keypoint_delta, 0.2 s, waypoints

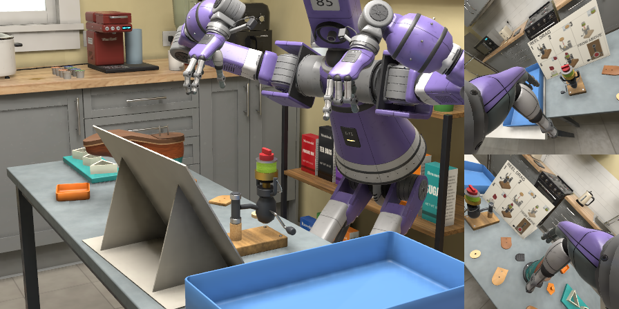R -66 267 1798, 0 100 0, -65 0 -76, 96, tips 15 -12 123, 24 105 124, 6 106 125, -10 40 66. L 238 280 1510, 0 100 0, 65 0 76, 72, tips 15 12 123, 16 -105 124, 6 -44 74, -10 -40 66. Base. Camera 575, 0 24 97, 100 0 0

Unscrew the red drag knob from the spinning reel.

R508510483500500492499500506t500507501i500490501m500493500r500500500 L483503499498500491502500507t500493502i500507502m500500500r500500500 B500500500
